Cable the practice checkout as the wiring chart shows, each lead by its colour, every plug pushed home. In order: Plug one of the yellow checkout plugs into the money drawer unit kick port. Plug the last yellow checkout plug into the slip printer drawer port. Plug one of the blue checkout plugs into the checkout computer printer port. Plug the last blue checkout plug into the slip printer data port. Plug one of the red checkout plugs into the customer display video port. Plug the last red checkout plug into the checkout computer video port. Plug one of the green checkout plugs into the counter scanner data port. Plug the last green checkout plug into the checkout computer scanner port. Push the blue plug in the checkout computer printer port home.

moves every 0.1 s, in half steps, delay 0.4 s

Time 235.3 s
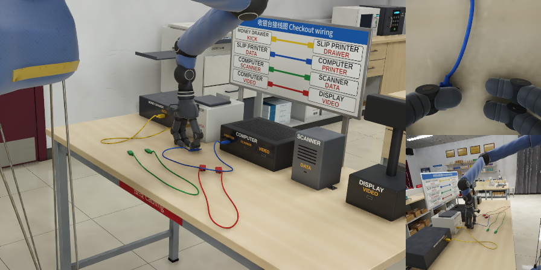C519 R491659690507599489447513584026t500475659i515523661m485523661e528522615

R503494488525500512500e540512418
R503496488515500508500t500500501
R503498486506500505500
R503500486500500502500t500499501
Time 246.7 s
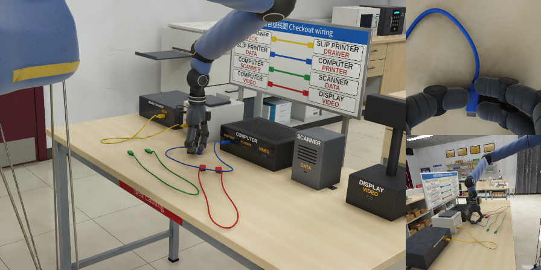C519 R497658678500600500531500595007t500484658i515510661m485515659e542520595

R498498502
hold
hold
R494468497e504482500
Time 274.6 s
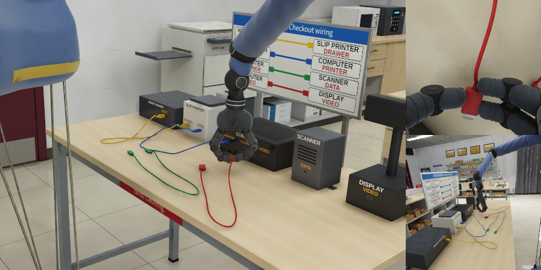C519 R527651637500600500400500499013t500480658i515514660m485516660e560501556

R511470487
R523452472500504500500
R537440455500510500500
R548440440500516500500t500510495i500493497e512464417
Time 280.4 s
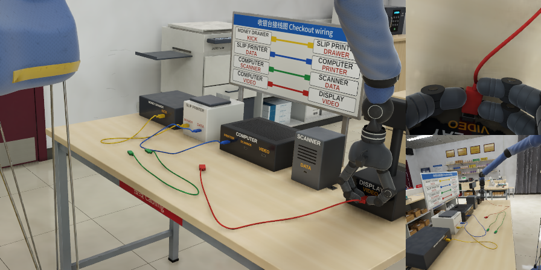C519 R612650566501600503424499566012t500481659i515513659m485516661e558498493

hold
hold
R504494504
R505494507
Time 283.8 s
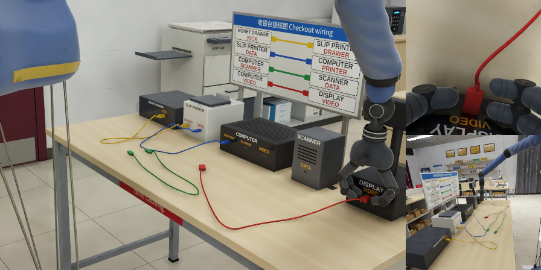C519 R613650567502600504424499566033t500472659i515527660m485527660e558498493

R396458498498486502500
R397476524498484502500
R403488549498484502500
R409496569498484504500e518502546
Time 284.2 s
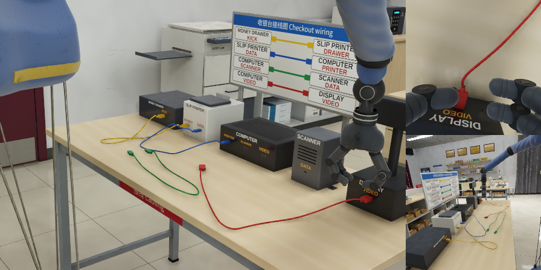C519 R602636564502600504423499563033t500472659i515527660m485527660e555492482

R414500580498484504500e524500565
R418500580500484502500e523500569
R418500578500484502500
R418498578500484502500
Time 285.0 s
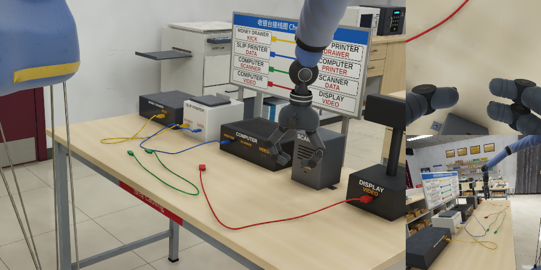C519 R564633588500600503410499544033t500472659i515527660m485527660e558491490

R418502578500484502500
R418500580500484500500e507510595
R418500578498484500500e504506603
R420500581498484500500e500508604
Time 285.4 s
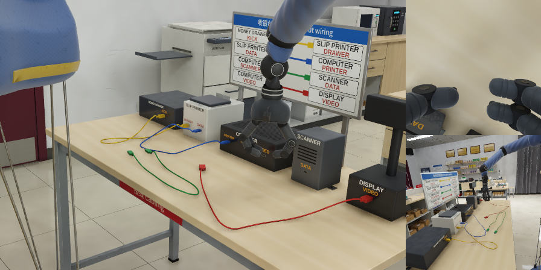C519 R547633605500600502405500533033t500472659i515527660m485527660e561492508

R418502580500484500500e494514602
R418508576500484500500e490518598
R420516575500484500500e484526601
R425532567500484500500e481532595
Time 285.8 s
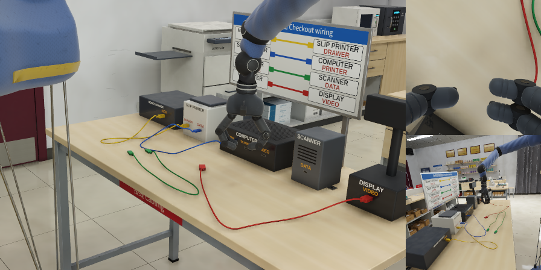C519 R531634622500600501402500521033t500472659i515527660m485527660e563494530

R430544555500484500500e478538586
R444548543500486500500
R457542528500490500500
R477522514
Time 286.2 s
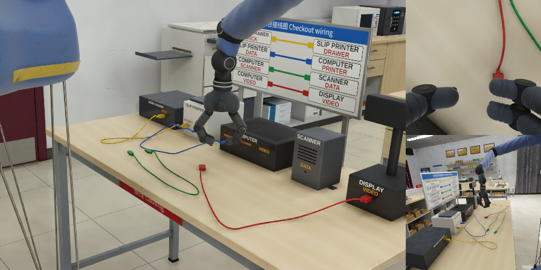C519 R514637638500600501400500509033t500472659i515527660m485527660e561498553

R490506503
hold
hold
R499516486500496500500
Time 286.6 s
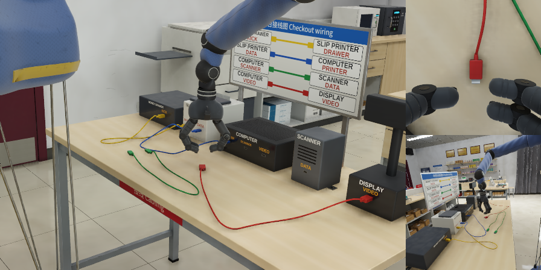C519 R504647647500600500400500501033t500472659i515527660m485527660e556505569

R499534472500492500500
R499544468502492500500
R501540474502494500500
R500534484e499518492
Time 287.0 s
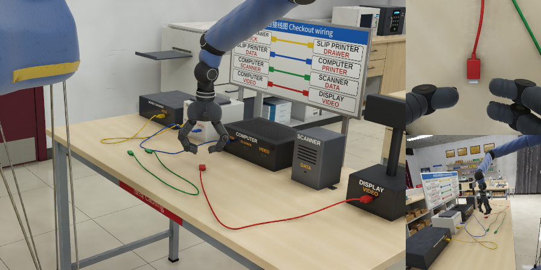C519 R503648647500600500400500500033t500472659i515527660m485527660e556506570

R498524496
R496514500
R496508500
R498502500
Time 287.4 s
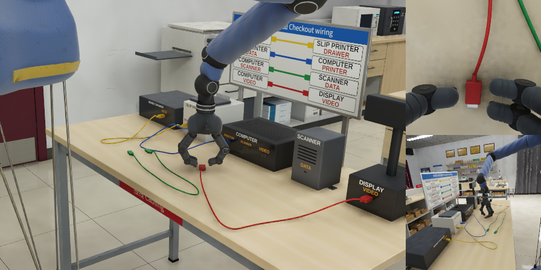C519 R504657640499600500400499495033t500472659i515527660m485527660e556511566

hold
hold
Rt500505500i500495500m500495500
hold
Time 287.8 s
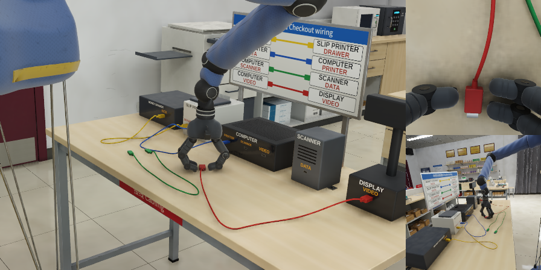C519 R504660640499600500400499495033t500472658i515527660m485527660e556513566

hold
Rt500503500i500496500m500495500
Ri500496501
Rt500502501i500496501m500495501
Rt500503500i500496500m500495500
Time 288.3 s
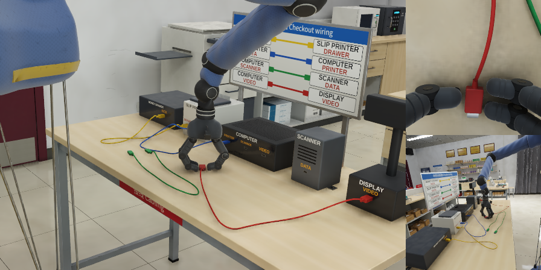C519 R504660640499600501400499495025t500476658i515523660m485523660e555513566

R498500498t500499500i500495500m500495500
Rt500501499i500498499m500499499
Rt500506497i500496497m500496497
Rt500511495i500493496m500493496
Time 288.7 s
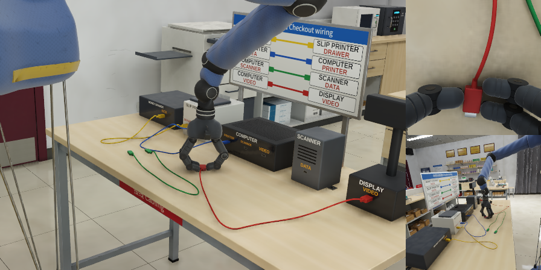C519 R504660640499600501400499495019t500478658i515519660m485519660e555513566

Rt500511495i500492496m500492496
Rt500509496i500493497m500493497
Rt500509495i500492496m500492496
hold
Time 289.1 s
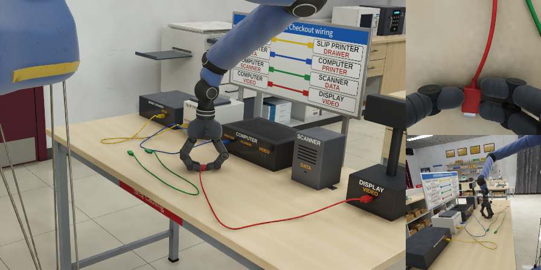C519 R504661640499600501400499495016t500479658i515517659m485517659e556513566

Rt500511495i500491496m500491496
hold
R498488500
R498468500
R502448500500506500500
R508436499500520500500
R523440494500532502500
R537454490500536502500e514472457
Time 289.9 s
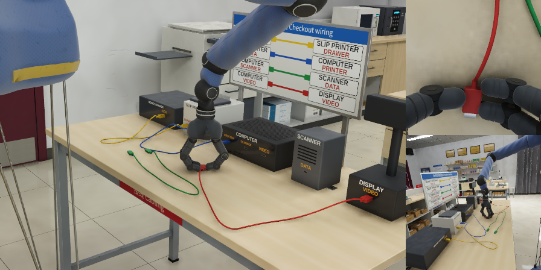C519 R504660640499600500400499495015t500480657i515518659m485517659e556513566

R552470487500536502500
R559484488500536502500
R562496486500538502500
R564498486500538502500
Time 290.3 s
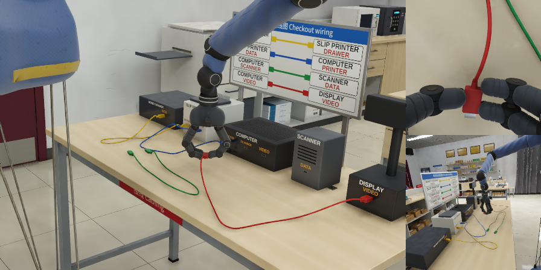C519 R506649640499600501400499508015t500480657i515518659m485517659e558507560

R561500488500536502500
R563500492500536500500e505498464
R562504500502538500500
R559510510502536500500
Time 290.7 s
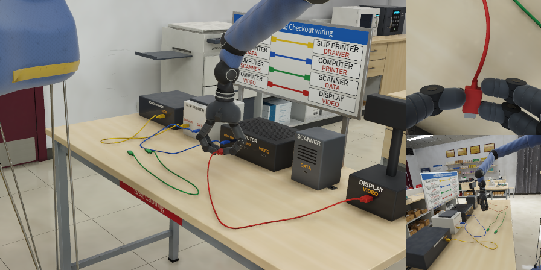C519 R519645637498600502406497535015t500480657i515518659m485517659e560505550

R553514517502530500500
R544516524500520500500
R528512521500510500500
R511504513
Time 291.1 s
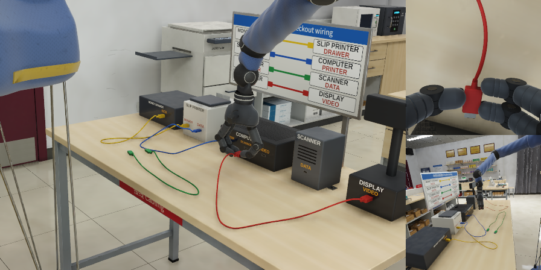C519 R533646635497600503419496559015t500480657i515518659m485517659e561505543

hold
hold
hold
R505498507500500496500
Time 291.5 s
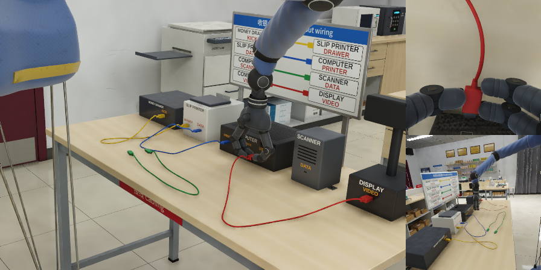C519 R543650639496600503430495571015t500480657i515518659m485517659e561508544

R511500513501500494500
R511500513499500494500
R509500509499502494500e498496518
R507498509
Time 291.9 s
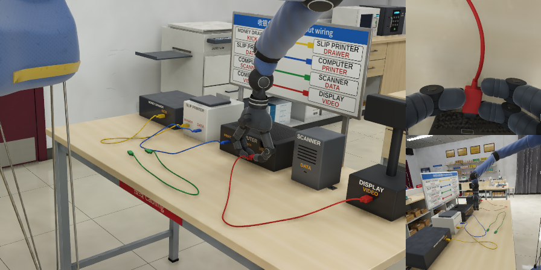C519 R543650640497600504430495571015t500480657i515518659m485517659e561508544

R505496507
R504496504
R504496504
R502498504
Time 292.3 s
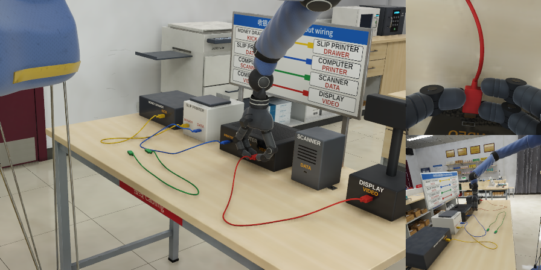C519 R546650642501600503430498572015t500480657i515518659m485517659e560508548

R502498504
hold
R502496502
hold
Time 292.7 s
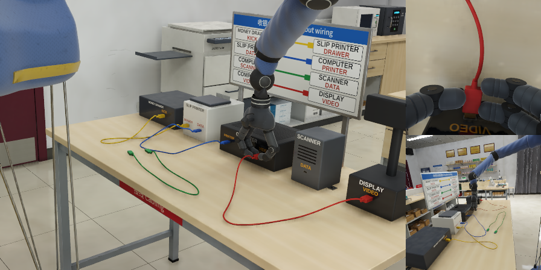C519 R547650644501600503431498572015t500480657i515518659m485517659e560507549

R500496502
hold
hold
R502496504
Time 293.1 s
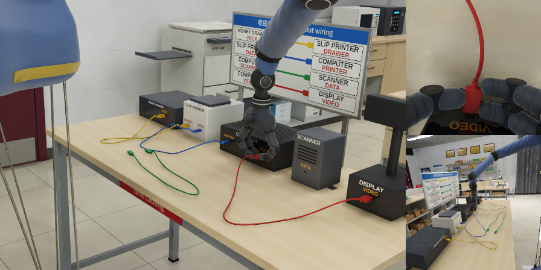C519 R548650644501600503430499572015t500480657i515518659m485517660e560507549

R503496506
R505494507
R507494507
hold
R505496507
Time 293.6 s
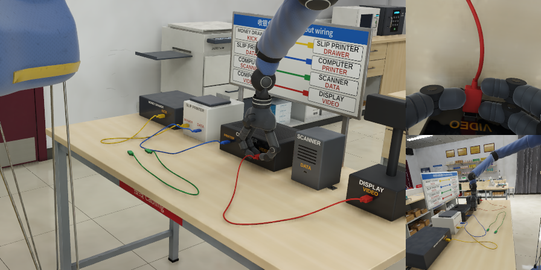C519 R548651644501600503430499572015t500480658i515518659m485517660e560508550

hold
hold
R502494502500500500500t500508497i500492497m500492497
R498494500t500503499i500497499m500497499
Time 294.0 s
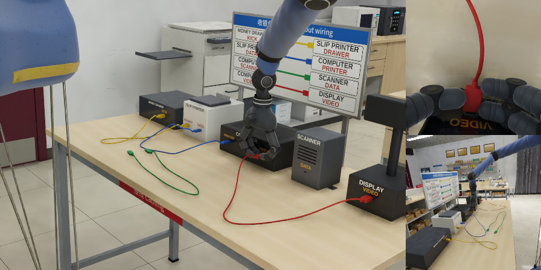C519 R549650645501600503430499572015t500480658i515518659m485517660e560508550

Rt500499500i500501500m500501500
Rt500498500i500502500m500502500
Rt500497500i500503500m500503500
Rt500496500i500504500m500504500
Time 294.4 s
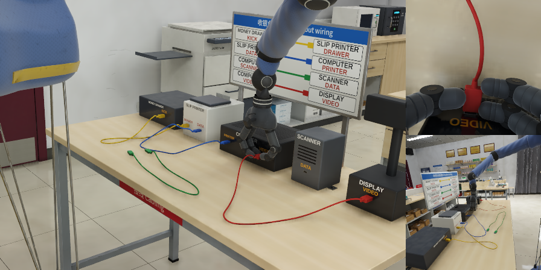C519 R549650645501600503430499572015t500480658i515518660m485517660e560508550

Rt500496500i500505500m500505500
hold
Ri500502500
R496498498
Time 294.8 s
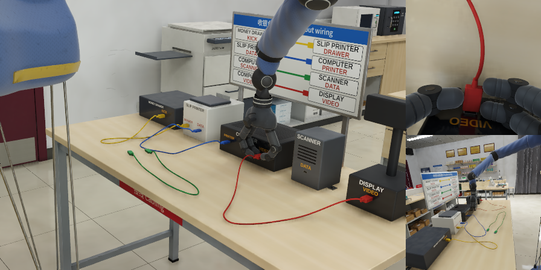C519 R549650645501600503430499572021t500477658i515520660m485520661e560508550

R492502495502498496500
R488506495503496494500
R487506493503496494500
R488504495502498496500
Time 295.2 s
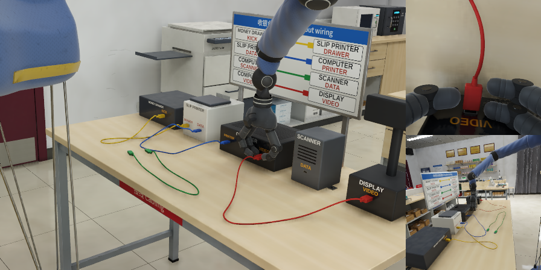C519 R549650645501600503430498572028t500474658i515524660m485524661e560508550

hold
R496498500500500498500
hold
hold
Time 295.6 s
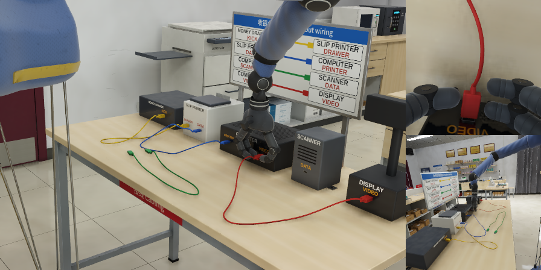C519 R547652644504600505429500570029t500474658i515524660m485524661e560508549

R498496500t500506500i500495500m500494499
hold
Ri500495500
Rt500503500i500495500m500495500
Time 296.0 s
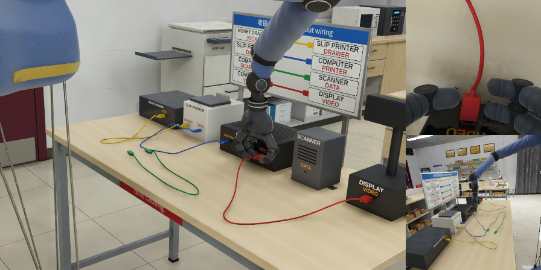C519 R547652644505600505429500570029t500474658i515524660m485524661e560509548

Rt500498500i500495500m500495500
Ri500495500m500501500
Ri500495500m500501500
Ri500495500
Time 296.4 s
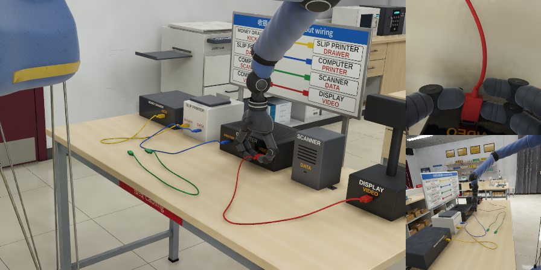C519 R547652644505600505429500570018t500479658i515520660m485519660e560509548

Ri500495500
Ri500495500
Ri500495500
Rt500505498i500498498m500497498
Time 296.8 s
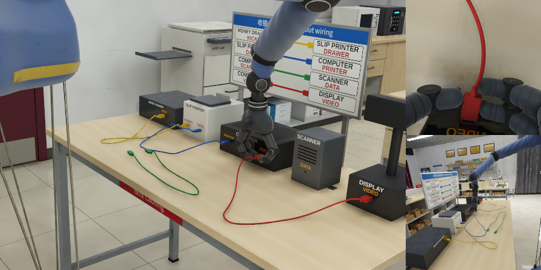C519 R547652644505600505429500570017t500477658i515514660m485519660e560509548

Rt500510496i500495496m500493497
Rt500514495i500492495m500490496
Rt500512495
Rt500512495
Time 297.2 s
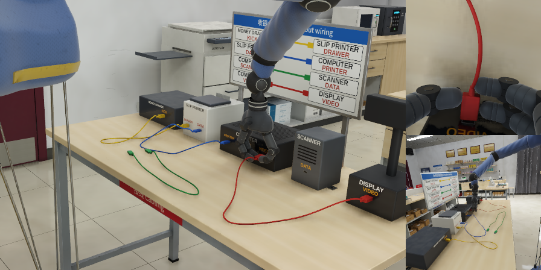C519 R547652644505600505429500570016t500476659i515510661m485519660e560509548

Rt500512494i500490495m500491496
hold
Rt500513494i500489495m500490496
hold
hold
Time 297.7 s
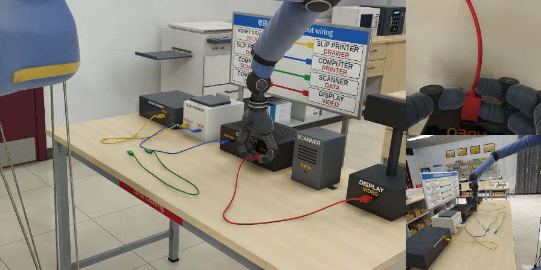C519 R547652643505600505429500570012t500480658i515511660m485516660e560509548

R500496502
R502496504
R503496506
R505496507
R507496509
hold
R509494511
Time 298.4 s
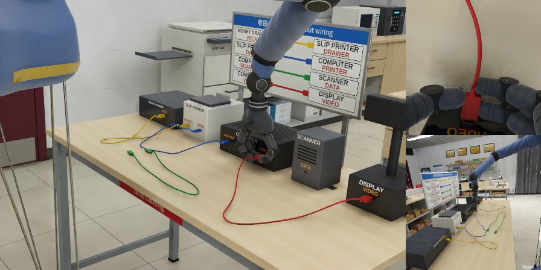C519 R547652644505600505429500570012t500480659i515510660m485516660e560509548

R511494513
R511494513
R509496511
hold
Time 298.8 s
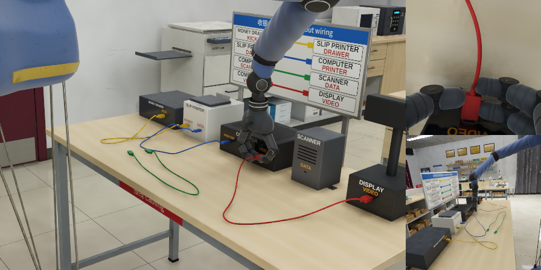C519 R548652644505600505429500570012t500480659i515510661m485516660e560509548

hold
R505496507
R503496506
R500496504
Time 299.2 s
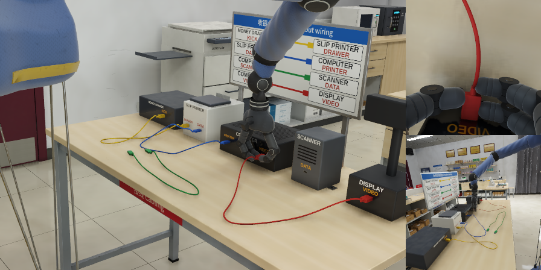C519 R548652644505600505429500570012t500480659i515511661m485516660e560509549

R498496502
R500496504
R501494506
R505494509
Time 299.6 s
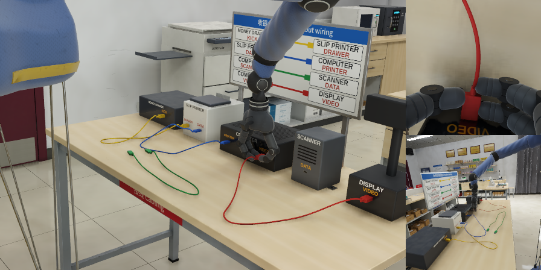C519 R548652644505600505429500570011t500480659i515511661m485516660e560509549

R507496509
R509496511
R511496511
hold
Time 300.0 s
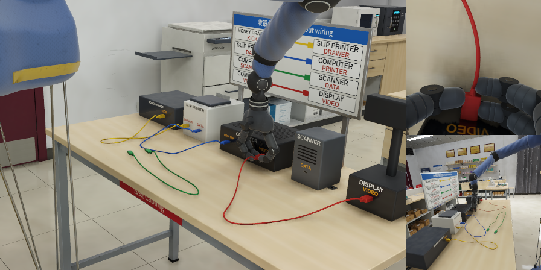C519 R548652644505600505429500570012t500480659i515511661m485516660e560509549

hold
R509496513
R509496515
hold
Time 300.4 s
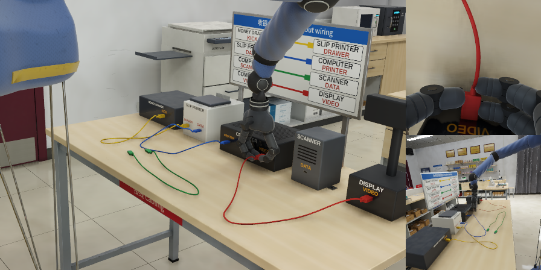C519 R548652645505600505429500570012t500480659i515511661m485516660e560509549

hold
R507492509e499494508
R505492507e499494506
R507492507e499496506
R507492509
R509492511
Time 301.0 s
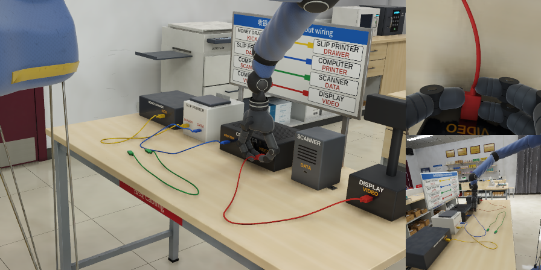C519 R548652645505600505429500570011t500480659i515511661m485516660e560509549

R511492511
R511492511
hold
hold
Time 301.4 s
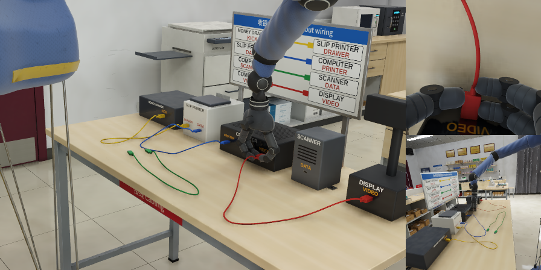C519 R548652645505600505429500570012t500479659i515511660m485516660e560508549

R507494509
R503492506
R502494504
R500494502
R496494500
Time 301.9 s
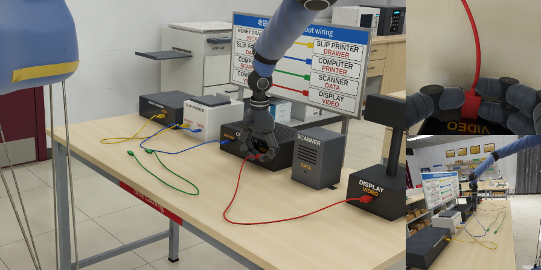C519 R548651645505600505429500570012t500480659i515511660m485516660e560508550

R494494497
R494494497
hold
hold
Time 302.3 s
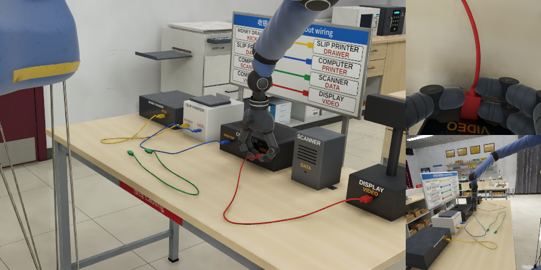C519 R548651645505600505429500570012t500479659i515510660m485516660e560508549

R496494500t500512493i500491495m500491495
R498494502t500506496i500500497m500498497
Rt500498499i500510499m500505499
Rt500495499i500513500m500508499
Rt500494501i500513501m500508500
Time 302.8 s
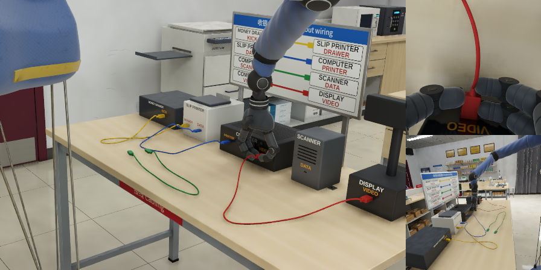C519 R548651644505600505429500570012t500479659i515510660m485516661e560508549

Ri500507501
Rt500499500m500502500
hold
Rm500499500
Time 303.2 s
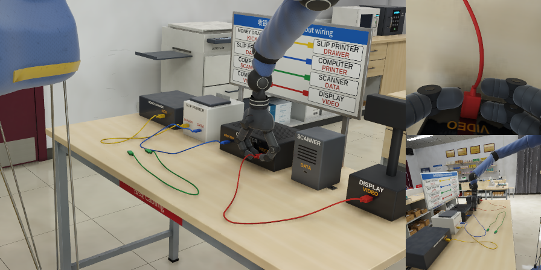C519 R548651645505600505429500570022t500476658i515520660m485521660e560508549

hold
R496484498
R490462495
R473444489500498500500
R447434483500496500500e506470484
R428438477500488500500e505466486
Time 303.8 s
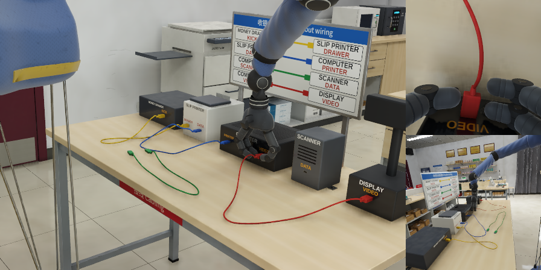C519 R548651645505600505429500570028t500474658i515524660m485524660e560508549

R414450478498474502500
R405464487496466502500
R401474504496464502500
R403484525498464502500
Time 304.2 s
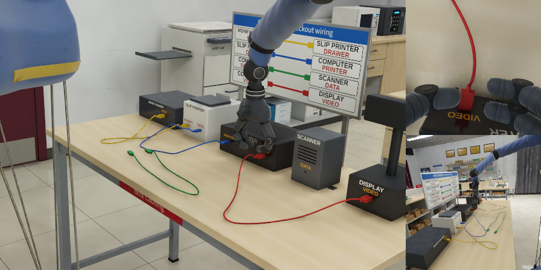C519 R543641642505600506428500569028t500474658i515524660m485524660e561503545

R407494543498464502500e487504575
R410500554498464502500e481502591
R412502560498464502500
R414502558498464502500
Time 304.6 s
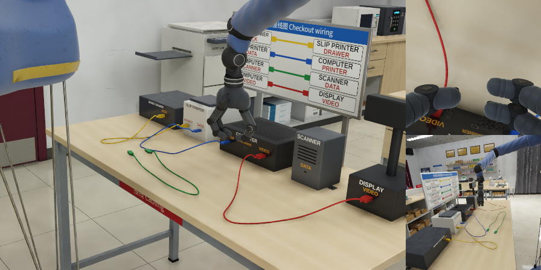C519 R524633640504600506415500552028t500474658i515524660m485524660e561499548

R416502558498464500500
R414502558498464500500e465508595
R414502560498464500500e460502597
R414502560498464500500
